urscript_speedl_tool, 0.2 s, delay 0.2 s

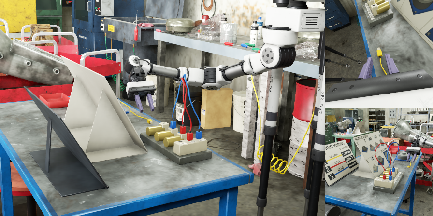R -49 478 1707, 29 65 -70, -93 4 -35, 36. Base. Camera 527, 1 27 96, 100 -3 0

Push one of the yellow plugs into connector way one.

speedl(in_tool([0.000, 0.000, 0.000, 0.00, 0.00, 0.00]), a=5)
rq_move(172)
set_base([0.000, 0.000, 0.00])
